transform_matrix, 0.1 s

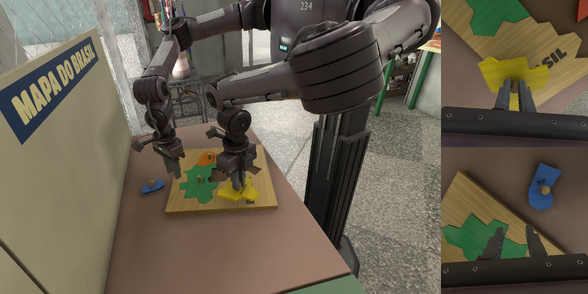R 503 -130 883, -1 0 -100, 30 -95 0, 36. L 361 57 903, -1 1 -100, -96 -28 0, 12. Base. Camera 614 534 1382, -34 -77 -54, -89 45 -9
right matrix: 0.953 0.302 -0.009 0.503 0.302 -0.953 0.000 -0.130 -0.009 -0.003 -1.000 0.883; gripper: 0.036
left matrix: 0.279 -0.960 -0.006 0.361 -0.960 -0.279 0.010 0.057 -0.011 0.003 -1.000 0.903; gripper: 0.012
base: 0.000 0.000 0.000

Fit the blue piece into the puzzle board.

right matrix: 0.953 0.302 -0.006 0.543 0.302 -0.953 -0.001 -0.151 -0.006 -0.001 -1.000 0.881
left matrix: 0.481 -0.877 -0.002 0.352 -0.877 -0.481 0.004 -0.009 -0.005 0.000 -1.000 0.903; gripper: 0.000
